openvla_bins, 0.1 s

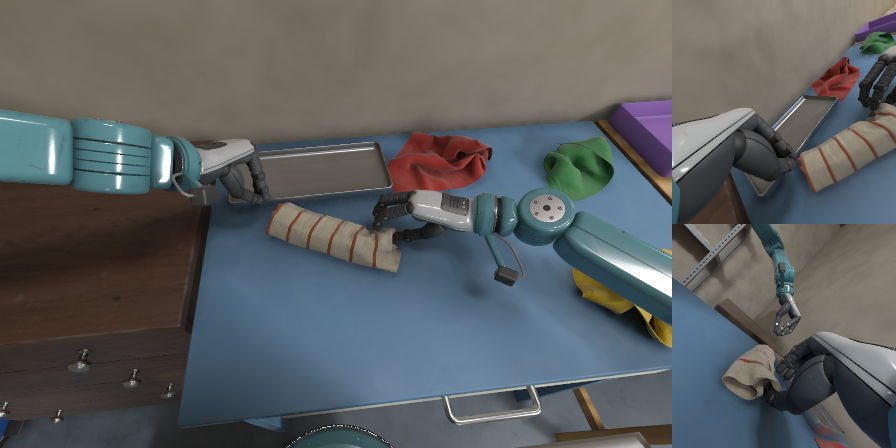R 92 8 544, -59 32 74, -75 -54 -37, 29, tips 15 25 124, 21 69 125, 4 69 125. L -122 -48 512, 29 54 79, -31 84 -45, 0, tips 13 -40 123, 22 -48 125, 4 -50 125. Base. Head -6 54. Camera 1261, 0 -58 -81

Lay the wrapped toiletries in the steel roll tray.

130 126 125 127 132 129 76 128 128 128 128 128 128 128 128 128 128 128 128 128 128 128 0 128 128 128 128 128 128 128 128 128 128 128 128 128 128
